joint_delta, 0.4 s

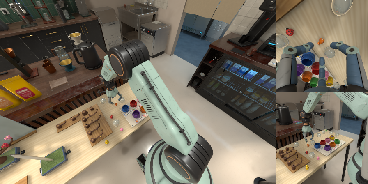R joints -9 42 93 -2 39 65, 523 87 80, 0 -1 -100, 59 -81 0, 53, tips 0 -35 146, 30 17 146, -30 17 146. Torso joints 289. Base. Camera 35 169 754, 52 -34 -78, -54 -84 0

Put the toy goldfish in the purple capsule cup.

R495510496494491559501t500500500i500500500m500500500 B500500500
